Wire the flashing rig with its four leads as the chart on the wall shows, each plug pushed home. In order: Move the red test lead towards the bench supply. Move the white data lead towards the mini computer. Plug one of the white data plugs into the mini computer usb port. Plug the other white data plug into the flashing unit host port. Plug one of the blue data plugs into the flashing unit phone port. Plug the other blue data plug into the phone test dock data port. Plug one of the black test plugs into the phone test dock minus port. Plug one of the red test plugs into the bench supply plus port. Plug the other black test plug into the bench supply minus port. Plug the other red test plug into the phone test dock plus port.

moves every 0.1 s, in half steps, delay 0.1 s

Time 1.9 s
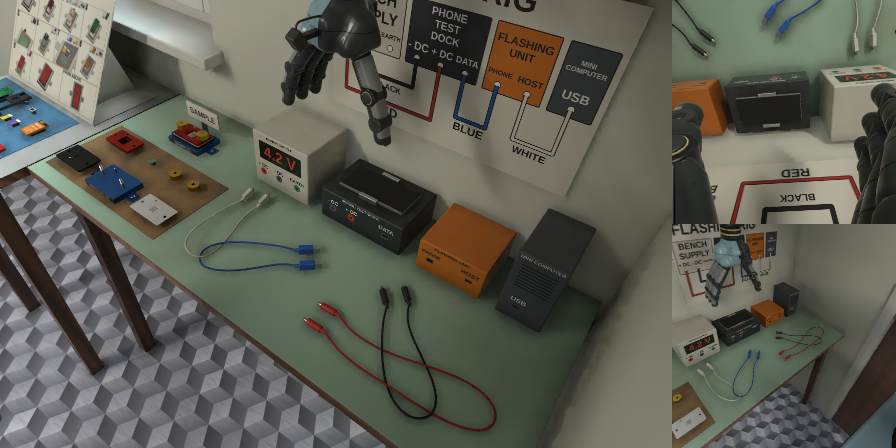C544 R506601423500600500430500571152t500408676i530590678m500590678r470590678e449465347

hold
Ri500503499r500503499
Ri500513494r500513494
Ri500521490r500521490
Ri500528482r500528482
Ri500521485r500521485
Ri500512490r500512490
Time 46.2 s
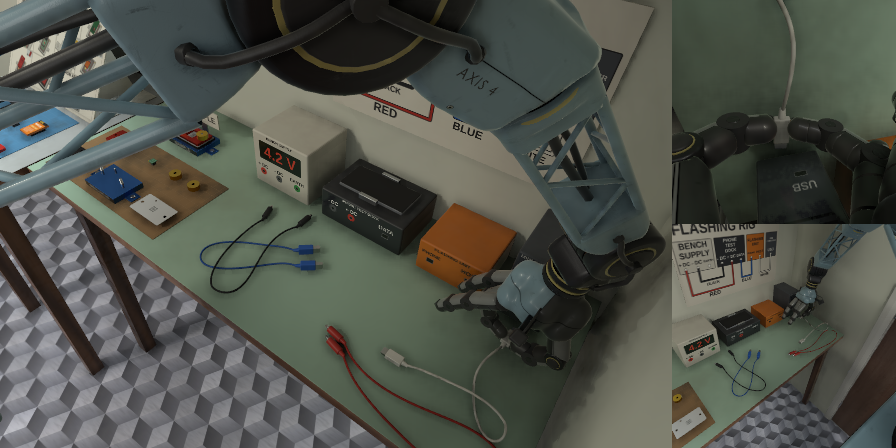C544 R574664358488599512430483569009t500481658i530605671m500513660r470601673e503516319

R496486521504464494500t500509496i500494503r500495502
R501490523502472495500i500495502r500496502
R509498520501488497500i500495502r500497501
R507502512
hold
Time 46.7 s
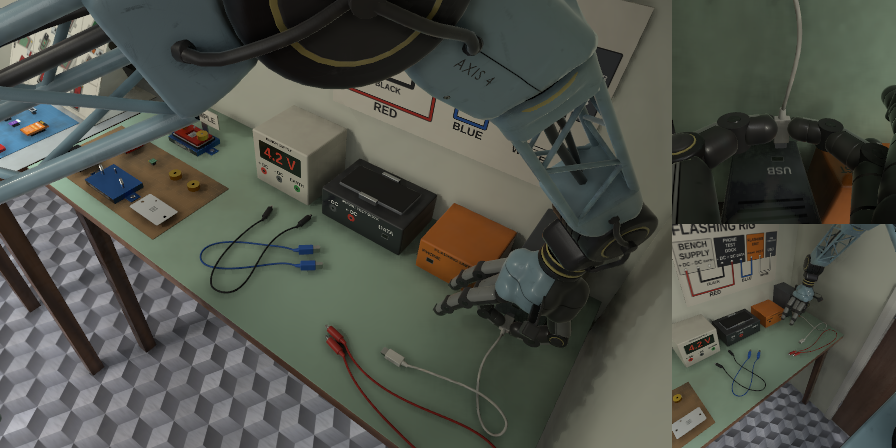C544 R574661362489599512415485551008t500482658i530598675m500513661r470596675e503516319

hold
R505500507499500498500
R511500515498500496500
R512500517
R509500516
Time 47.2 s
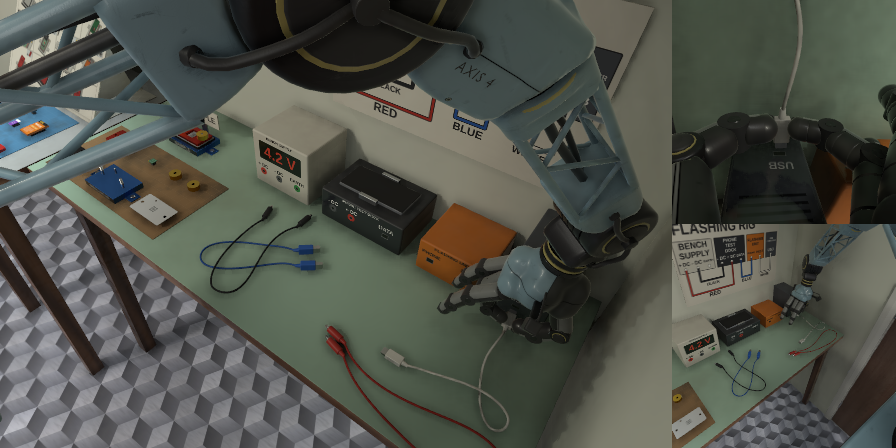C544 R576662364490599512415486551008t500482658i530596676m500513661r470595676e503517320

R511500515502500499500
R508502514502500499500
R507500512502500499500
R509500511500500500500
R507500510
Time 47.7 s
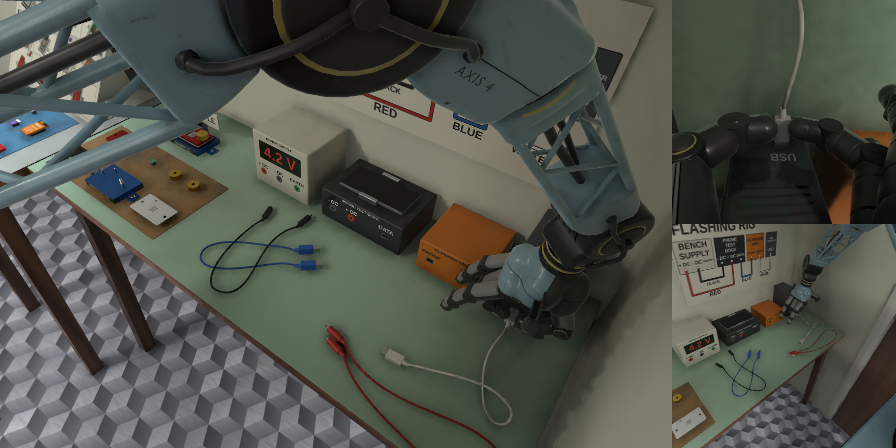C544 R577662366495599516415487551008t500482658i530596676m500514661r470595676e503516318

R506500508499500503500i500499501m500485491
R503500507
hold
hold
hold
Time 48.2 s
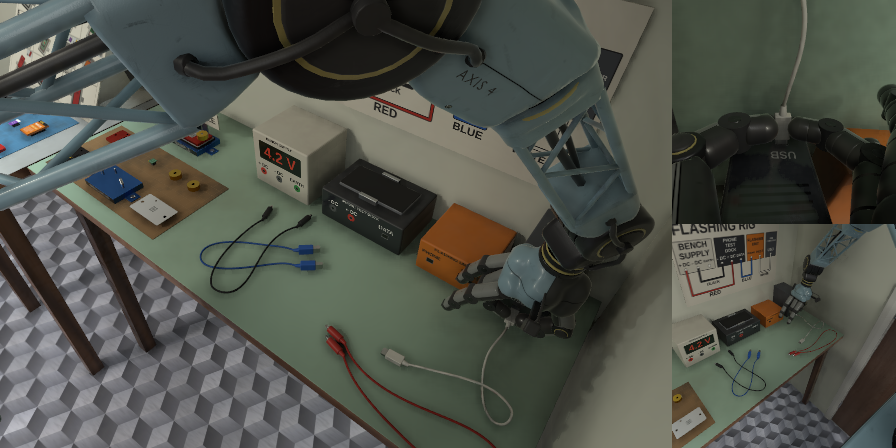C544 R577662366495598517415487550008t500482658i530595676m500514661r470595676e503516317

hold
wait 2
R502500504496498502500
R503498501496496500500
R503500501496496500500
R501500502495496498500
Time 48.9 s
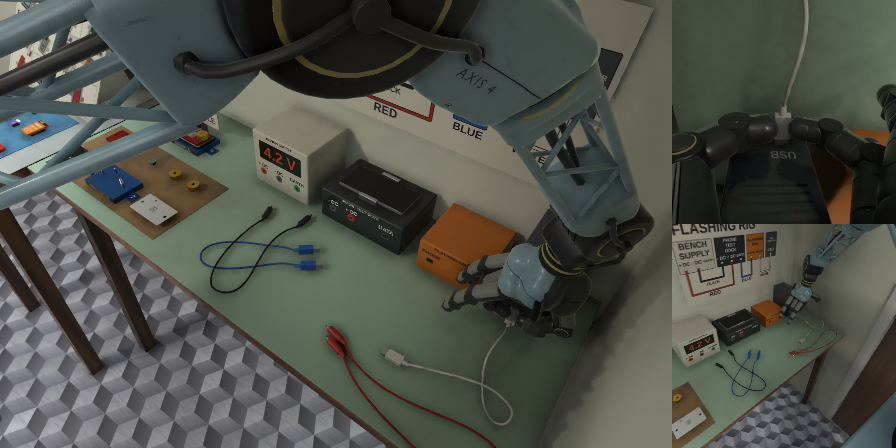C544 R578661366495598517414488549008t500482658i530595677m500514661r470595676e503516317

R502500504
R502500506496498500500
hold
R504500505
hold
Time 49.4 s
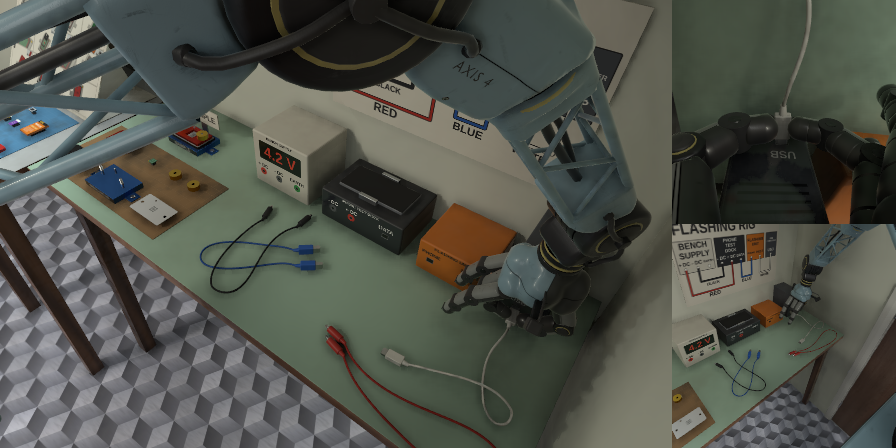C544 R578661366496599515413489547008t500482659i530595677m500514661r470595676e503516318

hold
R502500504502502499500
R498500501506504498500
R497502499507504497500
R498502501508504494500
hold
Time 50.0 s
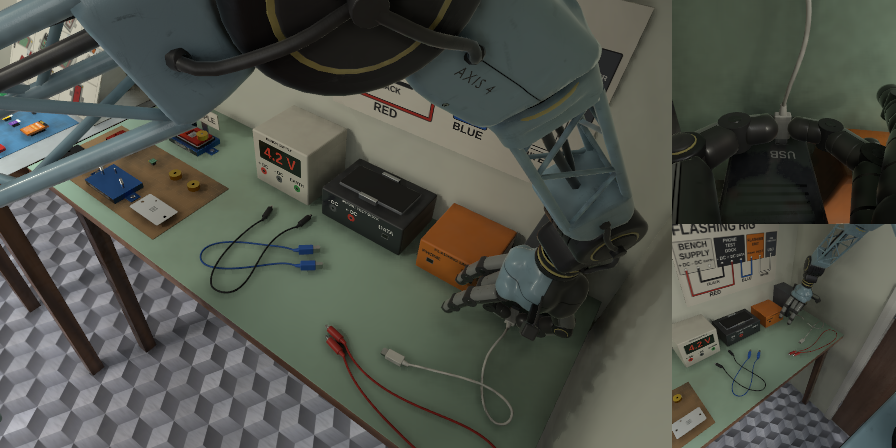C544 R578662366499598520413489549008t500482659i530595677m500514661r470595676e502515316

R501500502
R502500504
hold
R504500505
hold
hold
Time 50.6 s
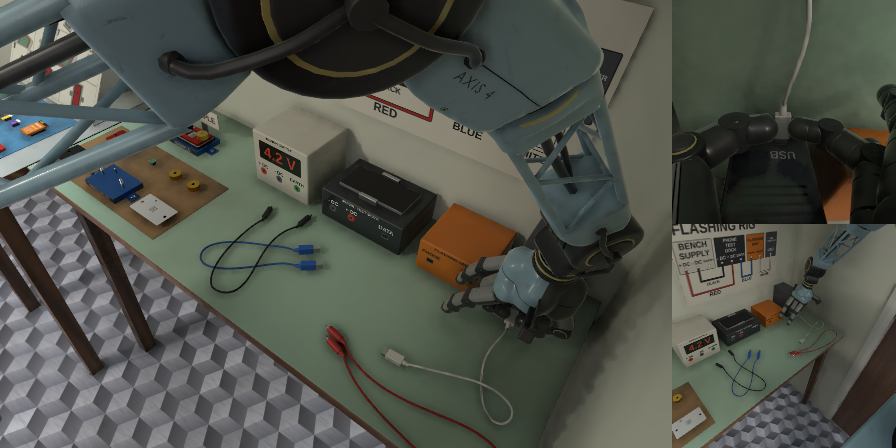C544 R578662366501598521414490549008t500482659i530595677m500514661r470595676e502514314

hold
hold
hold
R501498502
hold
R500498500499500498500
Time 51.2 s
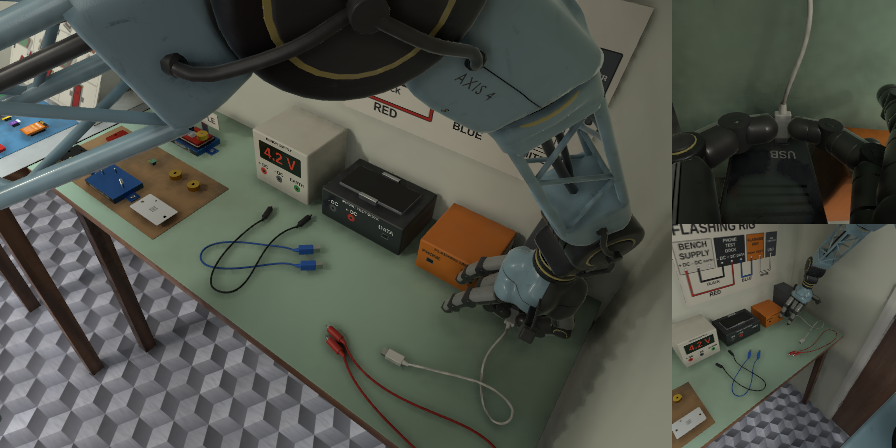C544 R578662367500598521413490549008t500482659i530595677m500513661r470595676e503514314

R497498499497498499500
R498498496495494498500
R499498498495494498500
R503498501
hold
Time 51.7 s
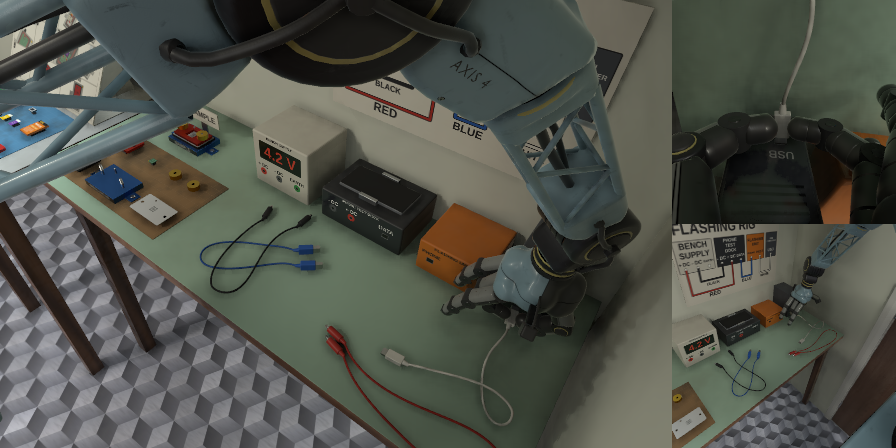C544 R577662366501598519412492546008t500482659i530595677m500513661r470595676e502513316

R503498503
R504498505
hold
hold
hold
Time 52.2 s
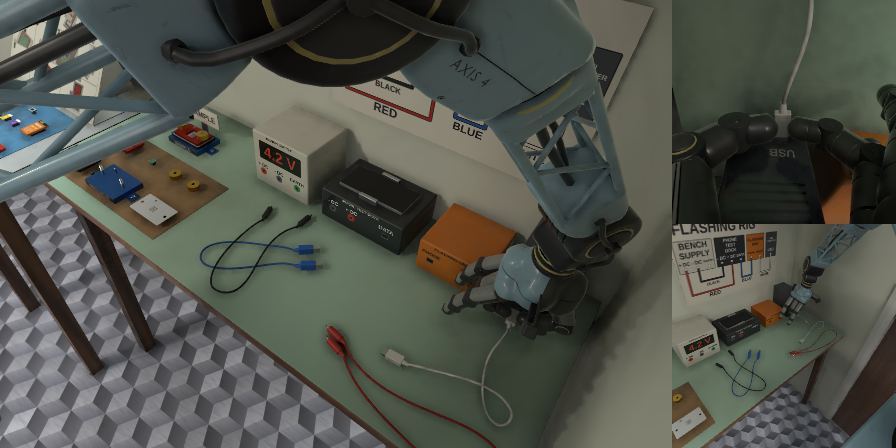C544 R578662367501598518412492546008t500482659i530595677m500513661r470595676e502514316

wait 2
R500500500
R498500494t500507495m500487492
R492500486t500506496m500488493
R484504474498504501500m500489493
R478508468495510504500t500506496m500490494
R472516466492518506500
